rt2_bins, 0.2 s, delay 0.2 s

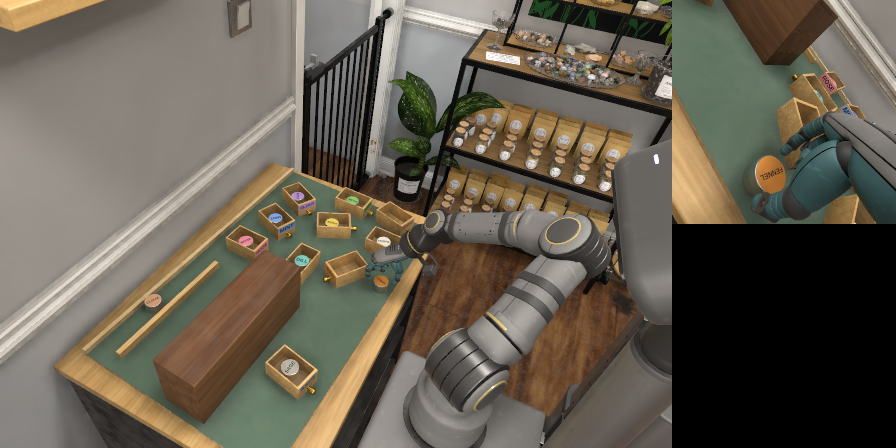R 297 -298 45, 0 0 -100, 97 26 0, 32, tips 13 9 104, 13 70 105, 5 37 62. Base. Camera 98 482 939, 29 -68 -68, -89 -45 7

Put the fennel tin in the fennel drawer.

0 128 128 128 128 128 128 155 128 128 128 128 128 128 128 128 128 128 128 128
